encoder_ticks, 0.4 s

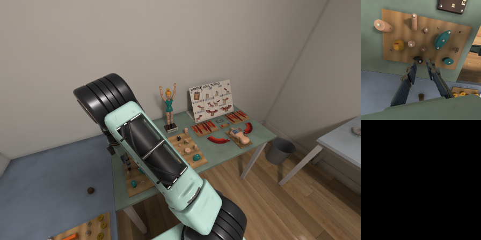R joints -30 47 -11 94 13 40 78, 517 204 86, -2 0 -100, -90 -43 1, 31. Torso joints 360. Base. Camera -3 100 766, 70 -32 -64, -41 -91 0
1706,2585,1928,3122,2193,2507,2933,31,360,0,0,2048

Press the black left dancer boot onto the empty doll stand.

1718,2621,1943,3115,2197,2473,2908,31,360,0,0,2048
